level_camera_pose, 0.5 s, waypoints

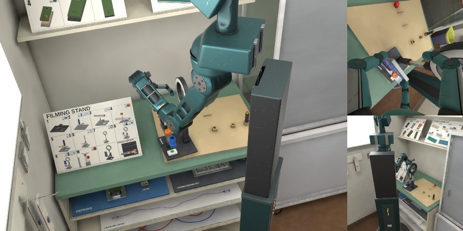R -127 1122 1468, 60 77 21, 65 -32 -69, 89, tips 0 -53 153, 45 26 152, -46 26 152. Base. Camera 1375, -4 64 77, 100 7 0
R468781617560577521565468431089t500500500i500500500m500500500 B500500500

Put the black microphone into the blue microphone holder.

R468773620560577521565468431084t500503499i497499500m503498500 B501500500
